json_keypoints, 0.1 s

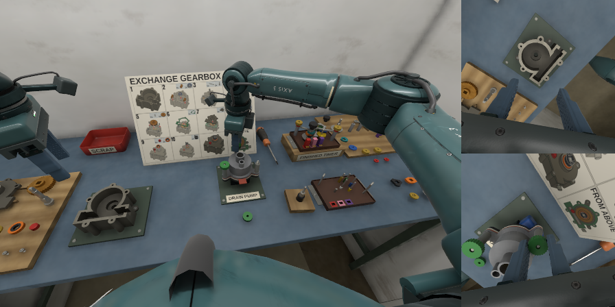R 527 -94 975, 0 -1 -100, 92 -38 0, 27. L 399 288 1087, 1 -1 -100, -91 -42 -1, 58. Base. Head -9 45. Camera 110 -12 1354, 70 -11 -70, -15 -99 0
{"right": {"points": [526.9, -93.6, 1094.7, 505.0, -85.3, 974.7, 548.2, -103.1, 974.7]}, "left": {"points": [398.1, 288.7, 1206.8, 363.9, 271.7, 1086.6, 434.4, 304.4, 1087.0]}, "base": [0.0, 0.0, 0.000], "head": [-0.149, 0.780]}

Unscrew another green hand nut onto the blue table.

{"right": {"points": [527.7, -94.6, 1094.7, 516.8, -95.8, 974.8, 536.6, -92.9, 974.6]}, "left": {"points": [398.5, 288.5, 1206.7, 364.2, 271.5, 1086.5, 434.7, 304.2, 1086.9]}}
